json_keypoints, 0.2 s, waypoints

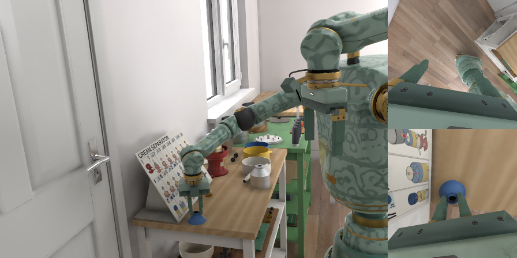R 607 -152 38, 0 0 -100, -99 12 0, 25. L 391 381 424, 0 0 -100, 0 -100 0, 110. Base. Camera 769 1093 662, -14 -96 -24, -98 16 -8
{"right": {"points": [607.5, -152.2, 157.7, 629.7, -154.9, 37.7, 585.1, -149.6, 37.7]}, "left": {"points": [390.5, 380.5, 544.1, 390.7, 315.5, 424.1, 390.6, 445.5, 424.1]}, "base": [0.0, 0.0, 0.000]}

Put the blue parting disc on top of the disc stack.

{"right": {"points": [606.8, -154.0, 164.6, 617.3, -154.8, 44.7, 597.4, -152.5, 44.6]}, "left": {"points": [390.4, 381.0, 544.6, 390.5, 316.0, 424.6, 390.4, 446.0, 424.7]}, "base": [-0.3, 0.0, 0.000]}
